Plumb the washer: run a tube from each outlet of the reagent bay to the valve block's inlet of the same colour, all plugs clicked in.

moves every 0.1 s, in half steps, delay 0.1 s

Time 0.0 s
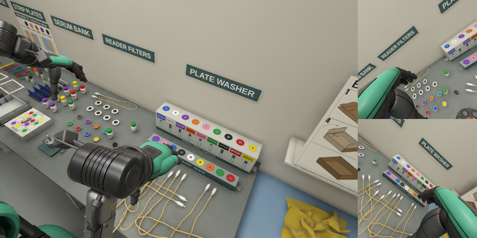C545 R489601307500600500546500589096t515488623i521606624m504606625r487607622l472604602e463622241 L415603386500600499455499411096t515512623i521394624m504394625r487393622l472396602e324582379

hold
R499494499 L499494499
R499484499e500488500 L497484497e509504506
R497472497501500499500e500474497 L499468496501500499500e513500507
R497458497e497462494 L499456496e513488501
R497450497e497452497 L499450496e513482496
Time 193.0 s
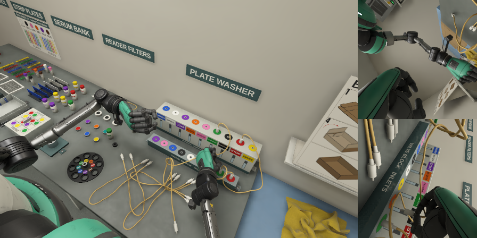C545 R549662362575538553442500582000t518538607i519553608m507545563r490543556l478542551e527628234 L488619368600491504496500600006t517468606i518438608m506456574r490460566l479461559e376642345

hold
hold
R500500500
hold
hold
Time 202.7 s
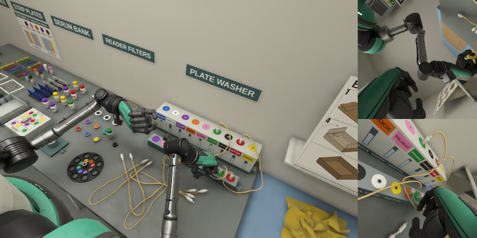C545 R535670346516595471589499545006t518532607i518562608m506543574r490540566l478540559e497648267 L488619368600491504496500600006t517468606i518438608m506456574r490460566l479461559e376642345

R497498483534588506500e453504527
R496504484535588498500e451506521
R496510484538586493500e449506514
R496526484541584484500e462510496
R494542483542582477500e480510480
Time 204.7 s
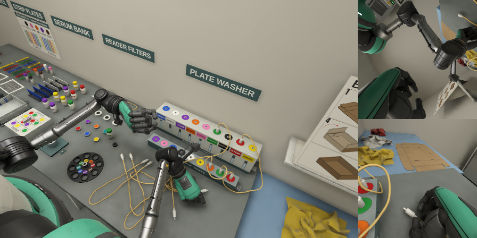C545 R532687337544588517537500407006t518532607i518562608m506543574r490540566l478540559e482650271 L488619368600491504496500600006t517468606i518438608m506456574r490460566l479461559e376642345

R499518501
Rr500501501
hold
Rr500501502
hold
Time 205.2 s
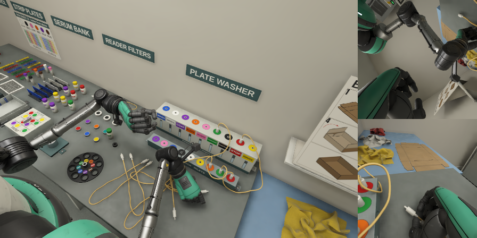C545 R532687337543589516537499407006t518532607i518562608m506543574r490540565l478540559e482650272 L488619367600491504496500600006t517468606i518438608m506456574r490460566l479461559e376642345

hold
R501514499t500504500i501495500r500500501
R501510499t500505500
R501506499i501495500
R501504499i500495500
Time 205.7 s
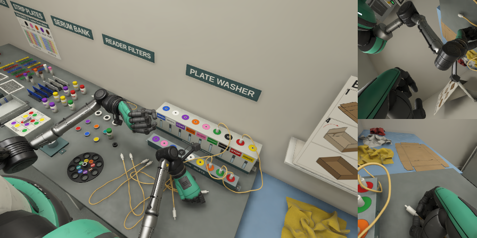C545 R532687337543589516537499407000t518536607i519558608m506543574r490540566l478540559e482650272 L488619368600491504496500600006t517468606i518438608m506456574r490460566l479461559e376642345

R500502500i500495500
R500502500t500501500i499500500
Rt500502500i500502500
Rt500503500
R500502500t500504500
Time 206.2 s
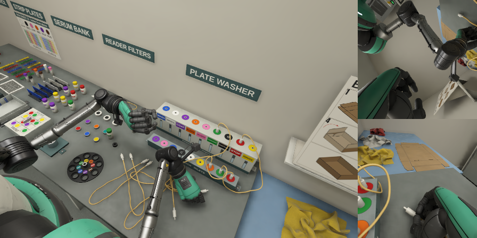C545 R532687337543588517537500407000t518538607i519556608m506543574r490540566l478540559e482650271 L488619368600491504496500600006t517468606i518438608m506456574r490460566l479461559e376642345

Rt500505500
Rt500500499i500498499
Rt500502498i501495498m500500498r500500499l501500499
Rt500504497i501493497m500500497r500500497l501500497
Rt500505497i501494497m500500497
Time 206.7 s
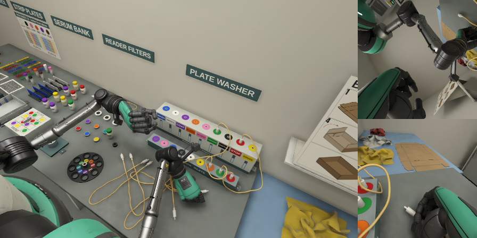C545 R532687337544588517537500407000t518541606i519554607m506543573r490540566l479540559e482650271 L488619368600491504496500600006t517468606i518438608m506456574r490460566l479461559e376642345

Rm500500497r500500497
Rm500500497r500500497l501500498
Rm500500497l500500498
Rm500500497r500500497l500500498
Rt500503498i500497499m500500497r500501497l500500498
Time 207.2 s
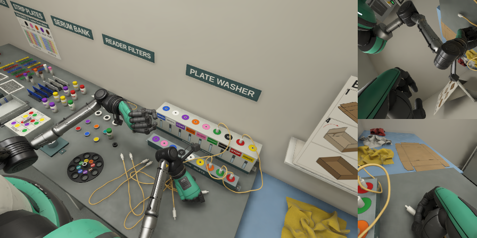C545 R532687337544588517537500407000t518542605i519553606m507543568r490540561l479540555e482650271 L488619368600491504496500600006t517468606i518438608m506456574r490460566l479461559e376642345

R500500500t500501500i500500501m500500497l500501498
Rt500499500m500501498r500501499
Rt500500499m500501501r500501500l500501500
Rt500501500r500501501l501500501
Rm500500502
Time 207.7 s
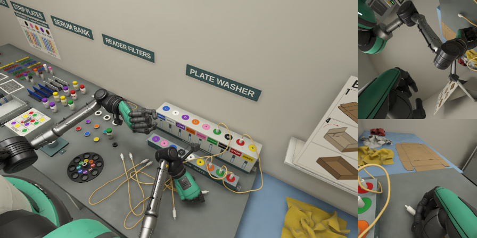C545 R532687337544588517537500407000t518541605i519553607m507544566r490541559l478541553e482650271 L488619368600491504496500600006t517468606i518438608m506456574r490460566l479461559e376642345

Rt500502500i500499500
Rm500500501r500500501l500500501
hold
Rm500500501
hold
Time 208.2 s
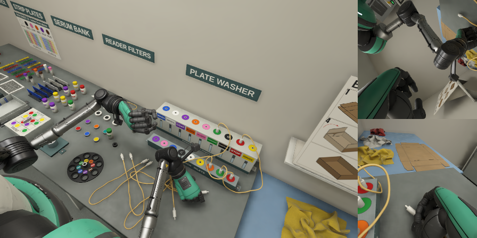C545 R532687337544588517537500407000t517541606i519553607m507544568r490541560l478541555e482650271 L488619368600491504496500600006t517468606i518438608m506456574r490460566l479461559e376642345

hold
R500498500499500504500t500499500i500501500m500500502r500500501l500499501
R503494500497500508500t500494501i499506501r500500502l501498503
R506490500490500524500t500491501i499508501m500500502l501499504e476492530
R508488497483500540500i499507500m500500502r500500502l501499504e449482557
R504492496485500541500m500500502r500500502l500500502e449476562
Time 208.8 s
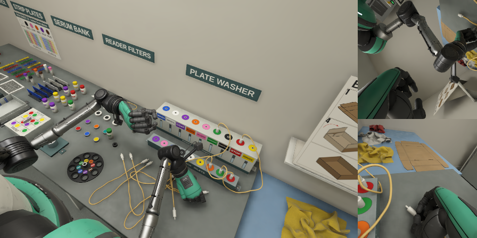C545 R532686337536592514537500407000t517536607i518558608m507544570r490541562l479539557e480649274 L488619368600491504496500600006t517468606i518438608m506456574r490460566l479461559e376642345

R500494497487500530500t500498500m500500502r500500502e468476550
R500498497493500516500m499500502r500500502
R501500499497500506500
R501500499m500500502r500499501
Rr500499501
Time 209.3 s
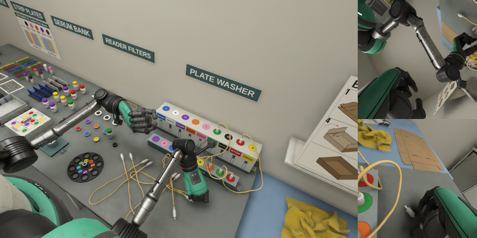C545 R532685336513599506537500407006t517532607i518562608m506544573r490541565l479539559e473645284 L488619368600491504496500600006t517468606i518438608m506456574r490460566l479461559e376642345

hold
hold
R494504500
R492510500
R493514499
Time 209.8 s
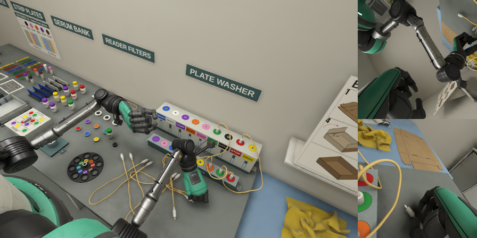C545 R531686336514599506537500407006t517532607i518562608m506544574r490540566l479539559e473645284 L488619368600491504496500600006t517468606i518438608m506456574r490460566l479461559e376642345

R497516500e507504493
R500514500e513506493
R500512500e513504493
hold
hold
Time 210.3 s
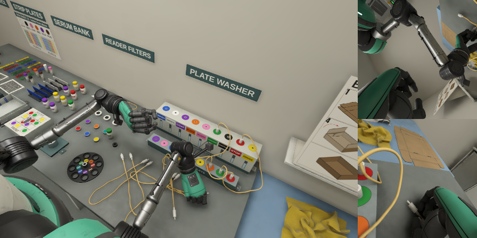C545 R531689336514599506537500407006t517532606i518562607m506544574r490540566l479539559e474646282 L488619368600491504496500600006t517468606i518438608m506456574r490460566l479461559e376642345

hold
Ri500500501
Rt500504500i500497501
Rt500505500i500496500
R500504500i500495500
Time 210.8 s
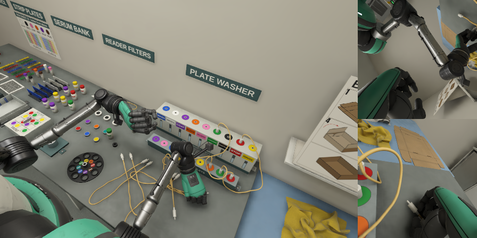C545 R530689336514599506537500407003t518534606i518561608m506544574r490540566l479539559e475646282 L488619368600491504496500600006t517468606i518438608m506456574r490460566l479461559e376642345

Ri501495500
R500502500
Rt500501500i500501500
Rt500502500
Rt500498500i500499500
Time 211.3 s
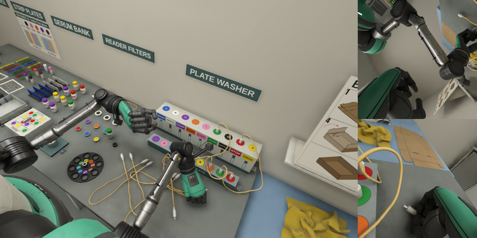C545 R530689336514599506537500407000t518537606i519556607m506544574r490540566l479539559e474646282 L488619368600491504496500600006t517468606i518438608m506456574r490460566l479461559e376642345

Rt500500499i500496499m500500498r500500498l500500499
Rt500503498i501493498m500500497r500500497l501500497
Rm500500497r500500497
Rt500504498i501495498m500500497r500500497l501501497
Rt500503499i500497499m500500497r500500497l501500497
